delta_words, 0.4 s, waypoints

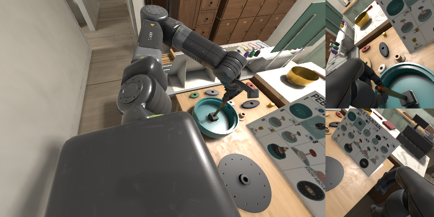R 425 302 -265, -8 99 12, 82 0 57, 30, tips 15 24 124, 24 69 125, 6 70 125, -10 40 66, -22 40 60. L 306 407 322, -1 100 0, -92 -1 -39, 3, tips 16 -33 124, 16 -58 126, 7 -45 63, -10 -42 56, -22 -41 51. Base. Head 75 56. Camera 605, 0 83 55, 100 0 0

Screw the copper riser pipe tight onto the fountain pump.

R near 1t500499500i500500500r500500500l500500500 L left 1 down 1 cw 40 close 3t500489497i502513496m500500500r500499500l500500500 B500500500
